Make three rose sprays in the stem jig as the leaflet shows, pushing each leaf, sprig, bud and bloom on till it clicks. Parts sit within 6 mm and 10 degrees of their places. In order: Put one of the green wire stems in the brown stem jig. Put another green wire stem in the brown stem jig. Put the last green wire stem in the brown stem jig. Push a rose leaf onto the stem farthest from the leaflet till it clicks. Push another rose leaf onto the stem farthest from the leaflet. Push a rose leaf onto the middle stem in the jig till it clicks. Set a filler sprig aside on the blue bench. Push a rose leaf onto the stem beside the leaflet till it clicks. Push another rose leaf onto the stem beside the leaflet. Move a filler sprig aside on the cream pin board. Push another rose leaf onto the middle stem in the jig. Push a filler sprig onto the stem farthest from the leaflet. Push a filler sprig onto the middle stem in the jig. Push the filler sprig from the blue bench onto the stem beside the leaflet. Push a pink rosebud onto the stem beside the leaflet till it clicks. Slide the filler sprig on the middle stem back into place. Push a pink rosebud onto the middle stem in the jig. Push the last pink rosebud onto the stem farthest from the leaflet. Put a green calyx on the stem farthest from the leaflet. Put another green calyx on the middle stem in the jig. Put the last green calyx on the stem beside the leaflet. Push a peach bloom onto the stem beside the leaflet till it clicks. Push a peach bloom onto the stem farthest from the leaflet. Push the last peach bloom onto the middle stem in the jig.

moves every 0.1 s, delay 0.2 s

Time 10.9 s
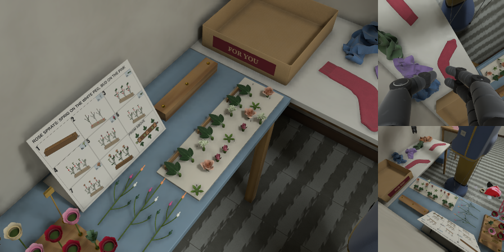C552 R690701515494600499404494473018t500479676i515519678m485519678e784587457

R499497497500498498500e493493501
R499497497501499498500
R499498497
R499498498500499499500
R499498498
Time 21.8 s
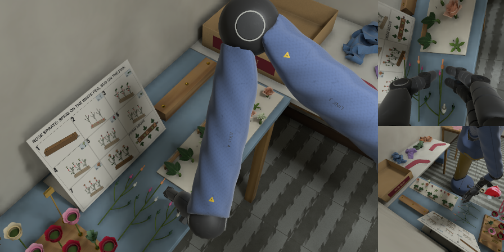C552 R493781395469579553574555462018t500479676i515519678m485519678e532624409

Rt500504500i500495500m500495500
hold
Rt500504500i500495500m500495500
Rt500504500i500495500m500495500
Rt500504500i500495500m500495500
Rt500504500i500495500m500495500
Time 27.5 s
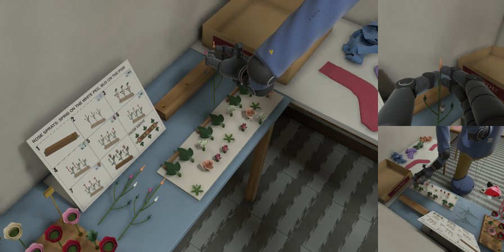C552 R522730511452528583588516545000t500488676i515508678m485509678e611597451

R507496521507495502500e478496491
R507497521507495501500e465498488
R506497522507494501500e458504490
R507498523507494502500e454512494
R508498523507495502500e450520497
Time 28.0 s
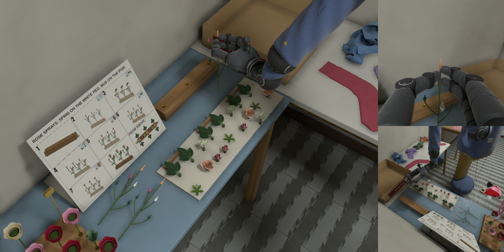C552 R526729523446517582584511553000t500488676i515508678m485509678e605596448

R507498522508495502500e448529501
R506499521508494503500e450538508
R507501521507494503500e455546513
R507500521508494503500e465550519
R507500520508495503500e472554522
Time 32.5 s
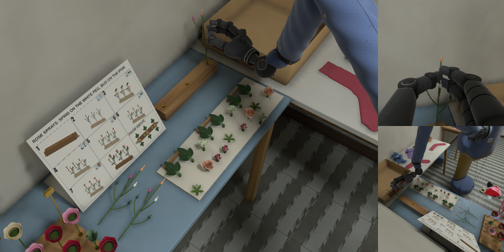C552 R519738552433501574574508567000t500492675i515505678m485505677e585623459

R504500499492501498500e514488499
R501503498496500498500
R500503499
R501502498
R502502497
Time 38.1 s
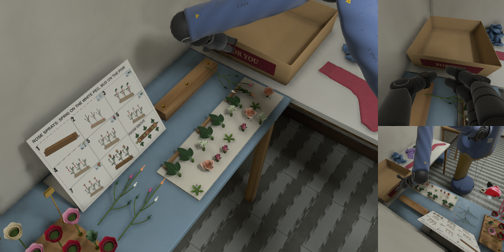C552 R530748544540569560583500444018t500479676i515519678m485519678e585633465

R507500497489524506500e466515489
R507500496489525507500e468517490
R508501495489526509500e473520494
R509501495489527510500e478522496
R511502496490528512500e484519499
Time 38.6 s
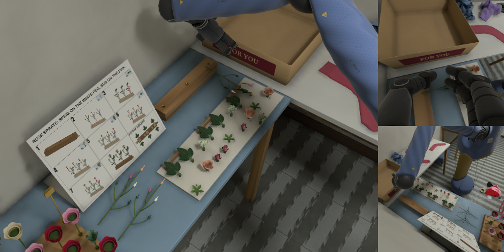C552 R533750541550585519547492412018t500479676i515519678m485519678e572637459

R510502496491527512500e493517502
R510501495493525512500e503512507
R510501494494522511500e513507511
R510501495496518509500e517505512
R508501496498514507500e517505511
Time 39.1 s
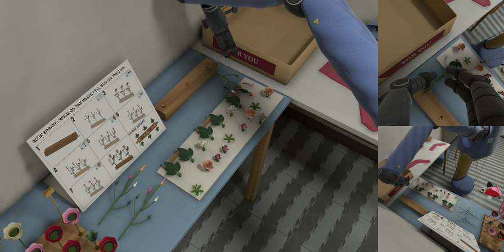C552 R536752539535593489509485402018t500479676i515519678m485519678e575639462

R506501496499512506500e518504510
R506500496499510506500e519504511
R506500496499510506500e520504511
R506500496499511506500e521504511
R506500496499511506500e521504511
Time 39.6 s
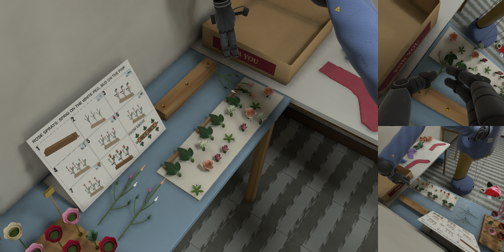C552 R538753537521596480489482402018t500479676i515519678m485519678e590636468

R505500496499510506500e523504510
R505500497500509506500e523504510
R505499497500509505500e524504508
R505499497500510505500e525504508
R505501497500510506500e526505508
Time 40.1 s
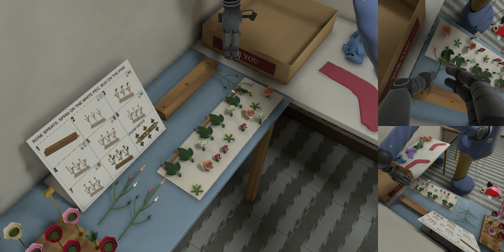C552 R540754536508597476473479406018t500479676i515519678m485519678e606634473

R505500496500511506500e531505508
R506500496501512507500e533504508
R506500496501512507500e535503506
R506501496501512507500e534504505
R509504492501511506500e537503503
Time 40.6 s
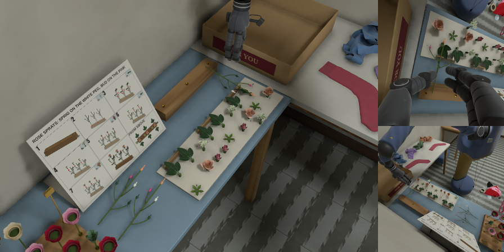C552 R542755534491597476456475414018t500479676i515519678m485519678e626632476

R518510486501510506500e541500501
R525516479501508505500
R530521474
R527521476
R521518481
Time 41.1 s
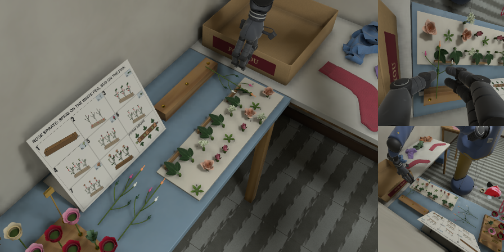C552 R553763526481596480447472420018t500479676i515519678m485519678e650632477

R512511488
R506504494
hold
R500498499
hold
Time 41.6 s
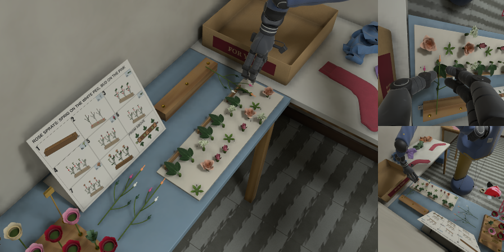C552 R558767522481596480447472420018t500479676i515519678m485519678e657633476

hold
hold
hold
R498499499
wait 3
R493498501503501499500
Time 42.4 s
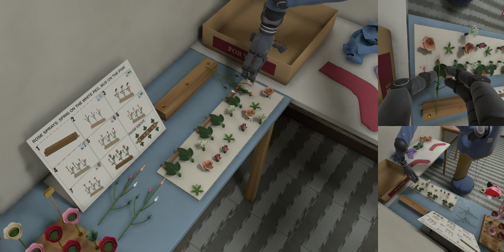C552 R557768522481596479447472420018t500479676i515519678m485519678e656633476

R485499505506501498500
R474499510510501496500
R466499514513501494500
R461499515515502493500
R459501517516502493500
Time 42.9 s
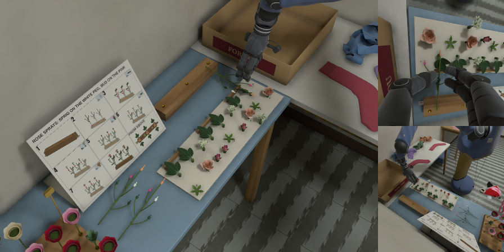C552 R550768526484598490445482419018t500479676i515519678m485519678e645632477

R459504517517502493500
R462508515517502493500
R472508511513501495500
R481507508510501497500
R492502504
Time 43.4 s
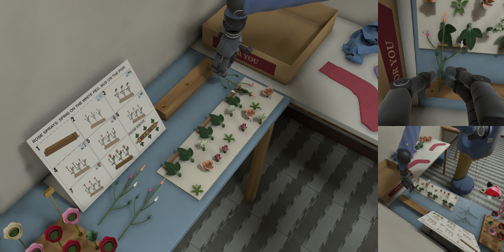C552 R529771535496599517442511419018t500479676i515519678m485519678e621635477

R498499500
R502497500501500500500
hold
hold
hold
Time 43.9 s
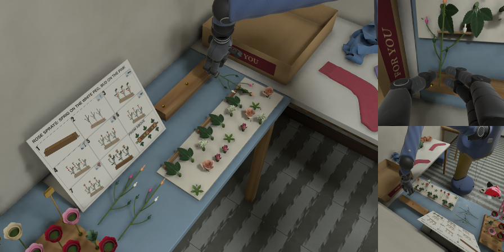C552 R526772536498597523441518421018t500479676i515519678m485519678e618637477

hold
hold
R502498500
hold
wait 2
R501500500
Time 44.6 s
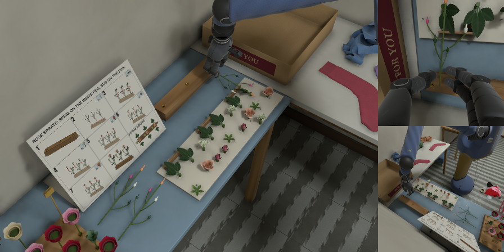C552 R526772537498597523441518421018t500479676i515519678m485519678e618637477

R502503500
R502506501500500501500
R502509502
R502511502
R502511502501500501500
R502511502
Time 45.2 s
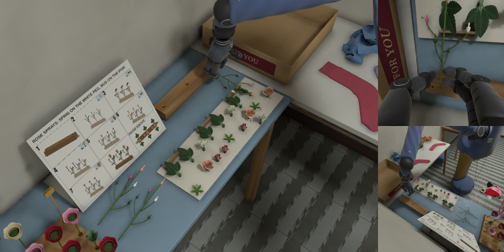C552 R526777538497597523441517421018t500479676i515519678m485519678e617639478

R502510502500500501500
R501508502
R502504501500500501500
hold
hold
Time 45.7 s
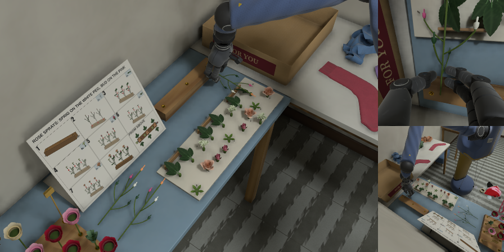C552 R527782539496597523441517421018t500479676i515519678m485519678e617641478

hold
hold
R501499500
hold
hold
hold
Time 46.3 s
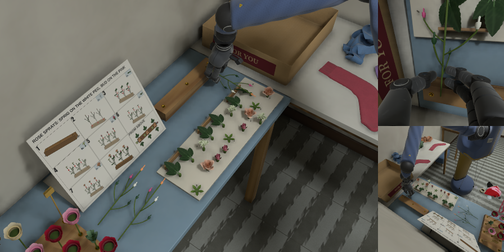C552 R527782539496597523441517421018t500479676i515519678m485519678e617641478

R500498499
R499498499
R498499500
R498499500
hold
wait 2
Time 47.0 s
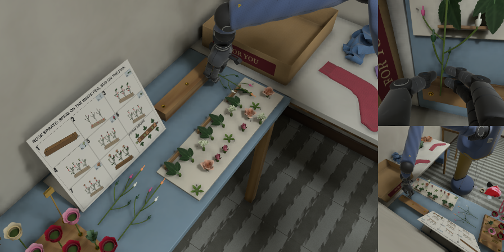C552 R526782540496597523441517421018t500479676i515519678m485519678e616642478

hold
Rt500504500i500497500m500497500
Ri500496500m500496500
Rt500504500m500496500
Rt500504500i500496500m500496500
Rt500504500i500496500m500496500
Rt500504500i500496500m500496500
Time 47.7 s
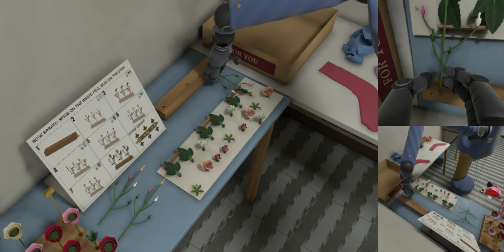C552 R526782539496597523441517421009t500484676i515516678m485515678e616642478

Rt500504500i500496500m500496500
Rt500499500i500501500m500496500
Rt500499500m500496500
Rt500502499i500498499m500500499
Rt500507498i500495499m500498499
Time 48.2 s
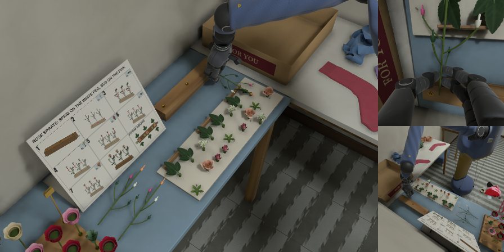C552 R526782539496597523441517421004t500485677i515514678m485510678e616642478

Rt500511496i500492498m500496498
Rt500510496m500494498
Ri500493497m500493497
Ri500493497m500492497
hold
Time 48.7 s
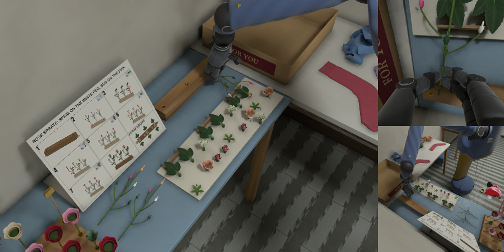C552 R526782539496597523441517421000t500489676i515512678m485510678e616642478

Rm500493497
R501497499
R501495499
R501492499
R501490499
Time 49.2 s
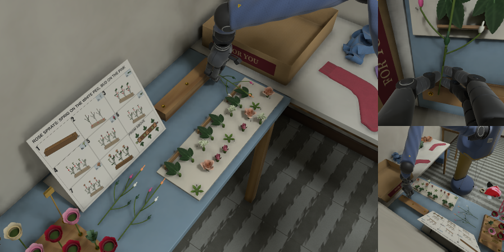C552 R526782539496597523441517421000t500489676i515511678m485510678e616641478

R501487500
R501485500
R501483499
R500483499
R500483499
